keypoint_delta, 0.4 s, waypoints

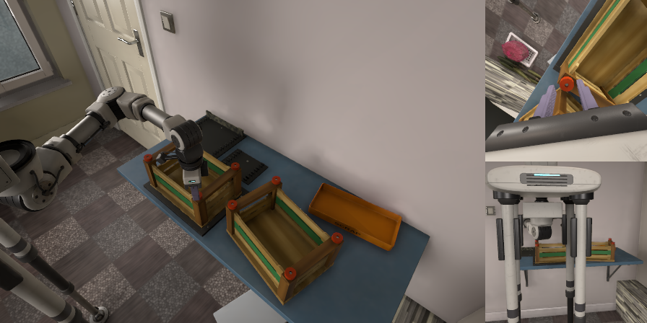R -143 690 568, 0 100 0, -13 0 99, 41. Base. Camera 873, 0 70 71, 100 -1 0

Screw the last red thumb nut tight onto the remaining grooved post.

R468440493505500470497501528 B500500500
